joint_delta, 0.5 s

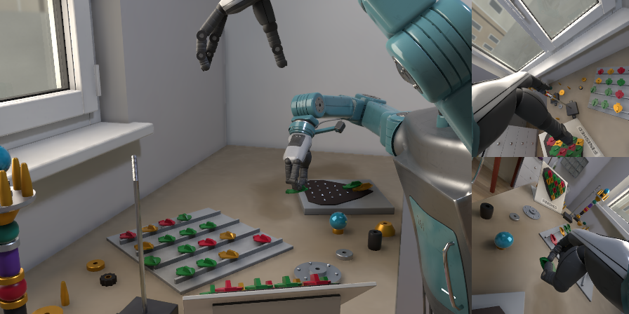R joints 110 96 -75 140 112 -60 -12, 404 -258 81, -2 8 -100, 56 83 5, 0, tips 17 35 106, 19 52 108, 6 44 63. L joints 159 16 -80 66 94 -105 52, 561 87 416, 0 0 -100, -100 0 0, 96, tips 15 12 123, 21 -106 124, 4 -106 125. Torso joints 82. Base. Camera 618 846 464, -5 -96 -26, -100 6 -1

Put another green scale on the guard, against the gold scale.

R549693455480697343158500t501505497i501495496m500500500 L500499500498499500499500 B500500500
